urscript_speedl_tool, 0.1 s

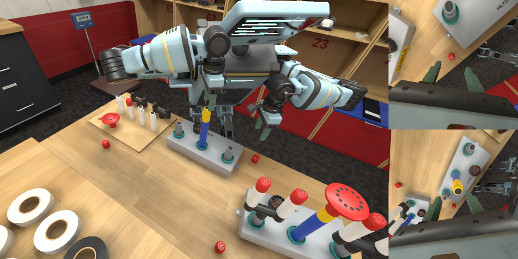R 80 384 542, 3 100 0, -16 0 99, 57. L 307 508 528, 0 100 0, -3 0 100, 57. Base. Camera 705, 5 70 72, 100 -7 0

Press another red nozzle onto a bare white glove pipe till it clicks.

speedl(in_tool([-0.011, -0.205, 0.039, 0.04, -0.16, 0.55]), a=5) # right
rq_move(124) # right
speedl(in_tool([0.000, 0.000, 0.000, 0.00, 0.00, 0.00]), a=5) # left
rq_move(123) # left
set_base([0.000, 0.000, 0.00])
